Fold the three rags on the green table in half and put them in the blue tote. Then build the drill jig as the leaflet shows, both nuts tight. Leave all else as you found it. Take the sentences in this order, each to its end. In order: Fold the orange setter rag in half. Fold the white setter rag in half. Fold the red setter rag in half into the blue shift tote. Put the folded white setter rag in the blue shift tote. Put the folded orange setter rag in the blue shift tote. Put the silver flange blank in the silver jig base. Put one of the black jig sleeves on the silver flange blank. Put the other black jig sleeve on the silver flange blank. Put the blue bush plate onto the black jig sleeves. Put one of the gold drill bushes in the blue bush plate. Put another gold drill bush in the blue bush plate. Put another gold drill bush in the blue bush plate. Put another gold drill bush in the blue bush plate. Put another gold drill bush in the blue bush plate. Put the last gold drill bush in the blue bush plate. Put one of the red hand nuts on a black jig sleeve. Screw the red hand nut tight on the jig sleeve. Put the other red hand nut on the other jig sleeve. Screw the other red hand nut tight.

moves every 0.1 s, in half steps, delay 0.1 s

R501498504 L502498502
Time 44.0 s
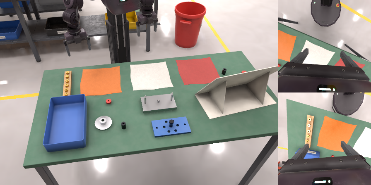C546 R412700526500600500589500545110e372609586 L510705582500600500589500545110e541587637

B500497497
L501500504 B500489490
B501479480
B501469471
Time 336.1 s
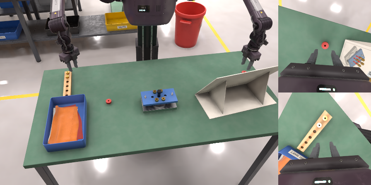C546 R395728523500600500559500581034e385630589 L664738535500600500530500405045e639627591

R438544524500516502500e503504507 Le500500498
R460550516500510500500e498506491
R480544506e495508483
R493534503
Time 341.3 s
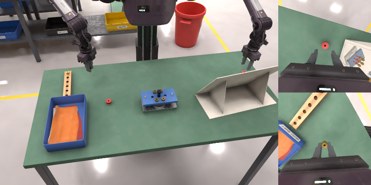C546 R428720511499600500545501589020e380629565 L664738535500600500530500405045e639626591

R590496469500484498500e516502381
R590496469500484500500e529500377
R590494467498484500500e545498379
R592496468500484498500e555492383
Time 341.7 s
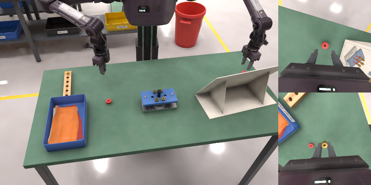C546 R448719504499600500534500594020e385630538 L664738535500600500530500405045e639626591

R590496467500482498500e568472387 Le500498498
R590498467498482498500e579460396
R588498467498484500500e584470407
R588498469500484500500e588490420
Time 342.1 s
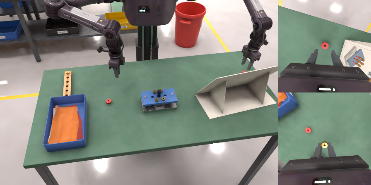C546 R469719496499600500521500598020e400625513 L664738535500600500530500405045e639626591

R590496469500484500500e590498431
R590496467500484498500e587500442
R590498467500484498500e588494451
R590498469498484498500e596480458
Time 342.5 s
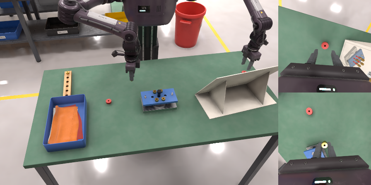C546 R489719489499600501509499600020e419623498 L664739535500600500530500405045e639626591

R590498467498484500500e599480465
R588498467498484500500e597496473
R588498467498486500500e592502480 Le498506500
R588500467500488498500e590504488
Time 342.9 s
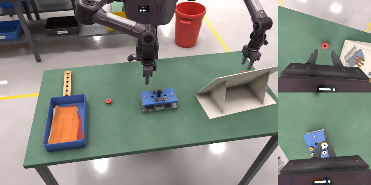C546 R510719481499600500497500600020e441620490 L665738535500600500530500405045e639626591

R588508469500488498500 Le501504494
R582518470498488500500
R562534478498492500500
R539544488498496500500
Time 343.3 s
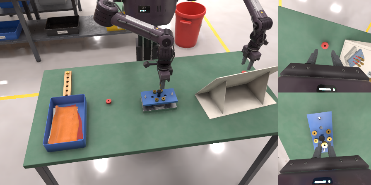C546 R529722474499600500488500599020e461622489 L664739535500600500530500405045e639627592

R518542493498498498500
R502532498
R496518501
hold
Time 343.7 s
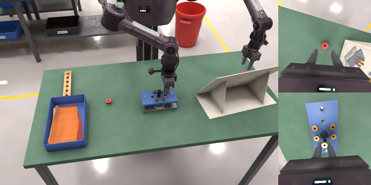C546 R533730473500600500487500599020e468628489 L664738535500600500530500405045e639627592

hold
hold
hold
hold
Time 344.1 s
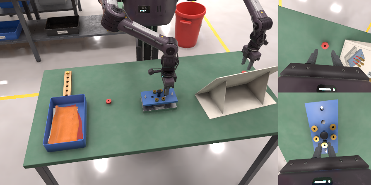C546 R533731473500600500487500599020e468628489 L664739535500600500530500405045e639627592

hold
R495496503
hold
hold
hold
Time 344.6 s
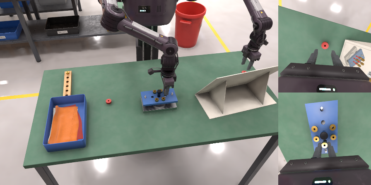C546 R533730473500600500487500599020e468628489 L664739535500600500530500405045e639627592

R499500504
R499504504
R499506504
R499506504
R497506504
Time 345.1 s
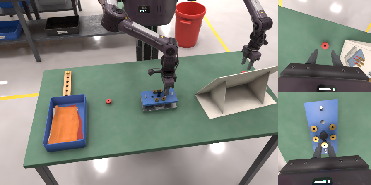C546 R533731473500600500487500599020e468629489 L664739535500600500530500405045e639627592

R497506504
R497508504
R497508504
R498506502
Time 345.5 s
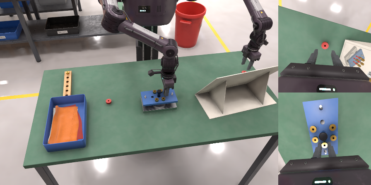C546 R533733473500600500487500599020e469630489 L664739535500600500530500405045e639627592

R498506502
R498506502
R498506502
R498506502
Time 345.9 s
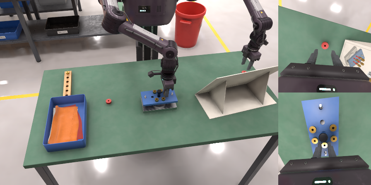C546 R533735473500600500487500599020e469631489 L664739535500600500530500405045e639627592

R497506504
hold
R498498502
hold
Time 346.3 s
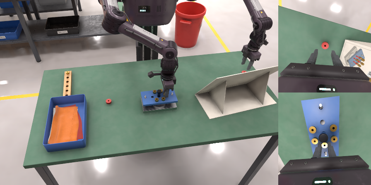C546 R533736473500600500487500599020e469632489 L664738535500600500530500405045e639627591

hold
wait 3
R499498504500500500510
R499498504500500500507
hold
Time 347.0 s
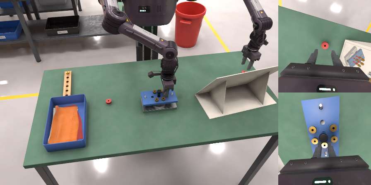C546 R533736473500600500487500599020e469632489 L664739535500600500530500405045e639627592

hold
hold
R498490502
R498476502
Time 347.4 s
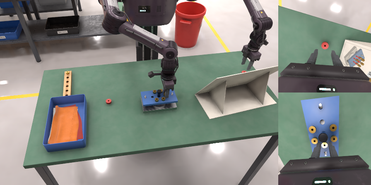C546 R533736473500600500487500599027e469632490 L664739535500600500530500405045e639627592

R498456502
R495442503
R471446514500504500500
R437460528500508500500
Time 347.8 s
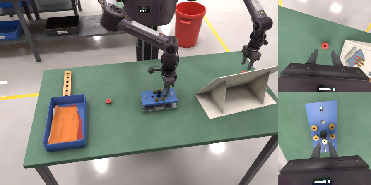C546 R533727473500600500487500599027e467627489 L664739535500600500530500405045e639627592

R415476536500512500500
R406488540502514500507e418488504
R406498542502514500500e416490509
R410500543500514500500e420496514
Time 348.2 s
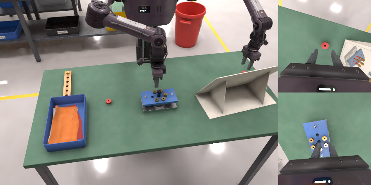C546 R517721480500600500495500600027e449623489 L664738535500600500530500405045e639627592

R410502541500514500500e416500520
R408502540500514500500e419502526
R408504542502516502500e420500531
R408502540502516500500e421502539
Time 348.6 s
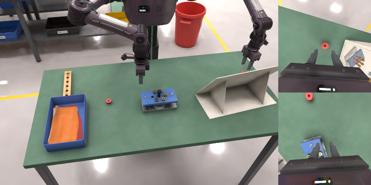C546 R497722488500600500506500600034e429622493 L664739535500600500531500405045e639627591

R408504540500516500500e415500548
R408504540500516500500e419502555
R408504540500516500500e422502564
R410504541500516500500
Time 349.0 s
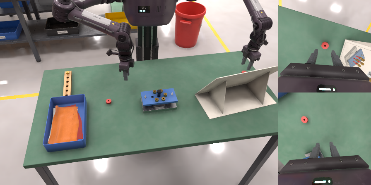C546 R477722497500600500519500598034e410623504 L664738535500600500530500405045e639627591

R408504540500516500500
R408506540500516502500
R408506540500516502500
R408504540500516500500
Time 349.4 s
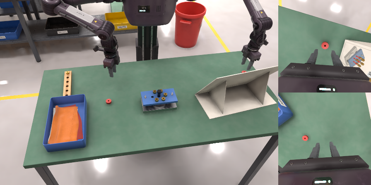C546 R457724505500600500531500595034e392624524 L664738535500600500530500405045e639627591

R410504541500516500500
R408506542500516500500
R408506540502516500500
R408506540500516500500e502510631
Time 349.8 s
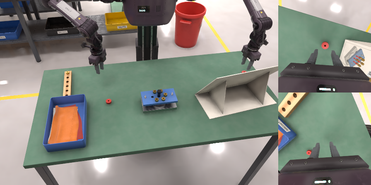C546 R437725514500600500542500591034e381630555 L664738535500600500530500405045e639627591

R408506540500516502500e511496617
R406506542500516502500e522488602
R408506538500514500500e524492593
R408506538500514500500e527494579
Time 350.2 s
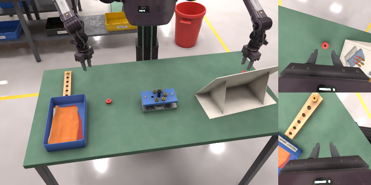C546 R416726522500600500553500585034e383630582 L664738535500600500530500405045e639627591

R408506538500514502500e528496565
R410506541500514502500e528496555
R410516541500512500500e520494543
R415528538500510500500e513496525
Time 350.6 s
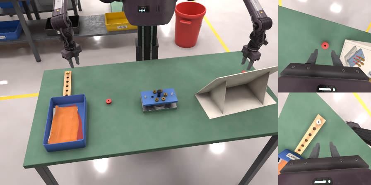C546 R396728531500600500562500579034e389629598 L664738535500600500530500405045e639627591

R432538531500508502500
R455548521500506502500
R473546511
R489538504500502500500
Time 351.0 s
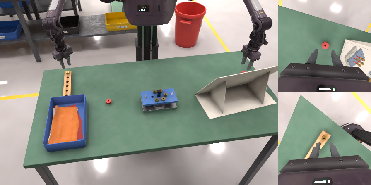C546 R381736537500600500566500575034e390629600 L664738535500600500530500405045e639627591

R498522502
hold
R500500502
hold
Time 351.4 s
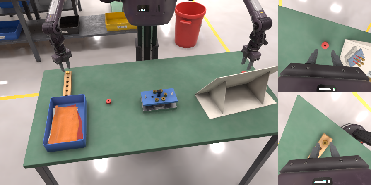C546 R380741537500600500567500574034e389629597 L664738535500600500530500405045e639627591

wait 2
R500500500
R502500500
R502500500
hold
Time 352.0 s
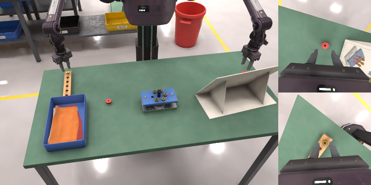C546 R380741537500600500567500574034e389629597 L664738535500600500530500405045e639627591

hold
R500504502
R500510502
R500516502e499510496
R500518502
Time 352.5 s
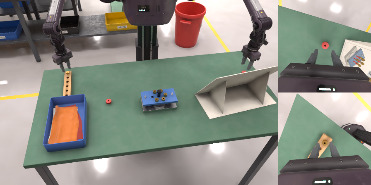C546 R380742537500600500567500574034e388629597 L664738535500600500530500405045e639627591

R498520502
R498520502
R500516502
R500510502
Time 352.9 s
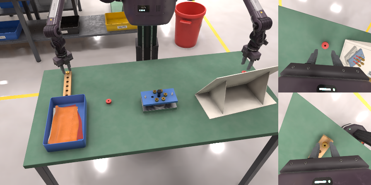C546 R380747538500600500567500574034e388631595 L664738535500600500530500405045e639626591

hold
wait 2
R500500502500500500467
hold
hold
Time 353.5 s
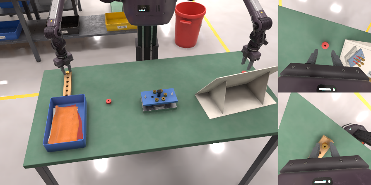C546 R380748538500600500567500574034e387631594 L664738535500600500530500405045e639626591

hold
hold
hold
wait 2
R500486500
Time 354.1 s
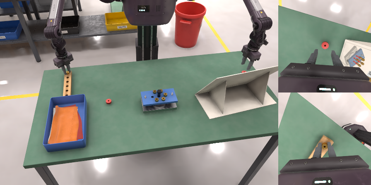C546 R380748538500600500567500574020e387631594 L664738535500600500530500405045e639626591

R500468500
R500452502
R504438501e515492528
R515426497500498500500e516494530
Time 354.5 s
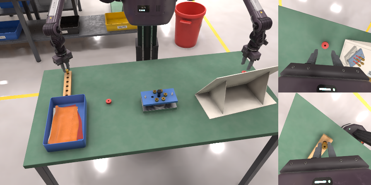C546 R380742537500600500567500574020e389630597 L664738535500600500530500405045e639626591

R529422488500494500500e512494523
R552438476500490498500
R571456461500486498500e486486477 Le500498502
R583472456500484500500e477484454
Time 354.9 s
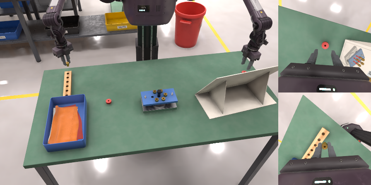C546 R387727535500600500564500577020e391628602 L664738535500600500530500405045e639627591

R586480456500484500500e473490443
R588484457500482498500e471492431
R586486456500482498500e470496418
R588490457500482500500e473510411
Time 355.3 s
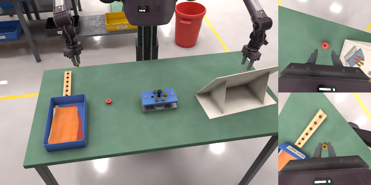C546 R406721525500600500554500584020e385625590 L664738535500600500530500405045e639627591

R586492456498482500500
R586494458500482498500
R588492459500482498500
R588494457500484500500
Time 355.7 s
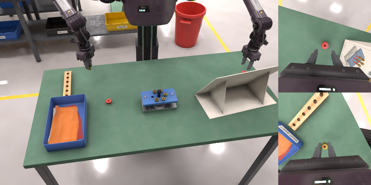C546 R425720515500600500541500591020e381628568 L664738535500600500530500405045e639627591

R588496457500482500500
R586496456498482500500e528510375
R586496458498482498500e541502382
R586496458500482498500e553490380
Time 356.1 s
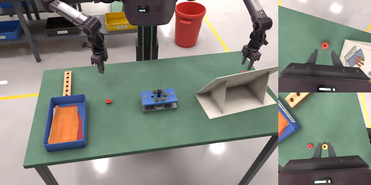C546 R445719505500600500529500596020e384631540 L664738535500600500530500405045e639627591

R588498459500482500500e565476381 Le500502502
R586496456498482500500e577462391
R586496456498482500500e585460403
R585496456500482498500e586474420
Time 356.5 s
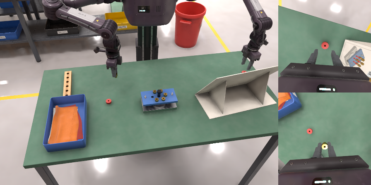C546 R465718495500600500515500599020e398626515 L664738535500600500530500405045e639627591

R586498458500484498500e588474430
R584498458498484500500e590480439
R585496456498484500500e588490449
R586498458500484498500e590500457
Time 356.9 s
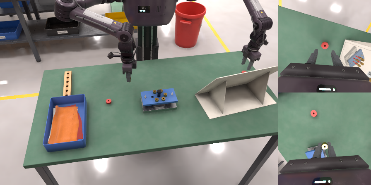C546 R485718485500600500502500600020e418620499 L664738535500600500530500405045e639627591

R586498458500486498500
R584506458498486500500
R579520461498488500500
R559534471498492498500
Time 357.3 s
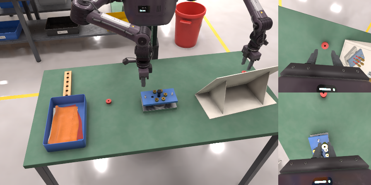C546 R504718476500600500491500600020e438621491 L664739535500600500530500405045e639627591

R536544483498494498500
R516544491
R502534498
R498516502
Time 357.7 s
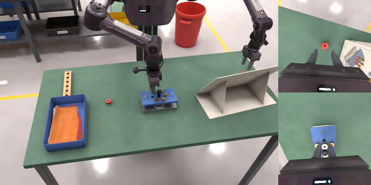C546 R514727471500600500486500599020e449627488 L664739535500600500530500405045e639627592

R498504502
hold
hold
hold
hold
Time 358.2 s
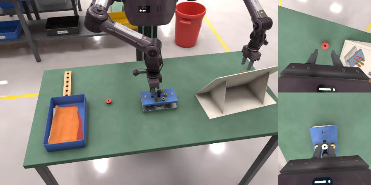C546 R514730471500600500486500599020e449629488 L664739535500600500530500405045e639627591

R495496503
hold
hold
hold
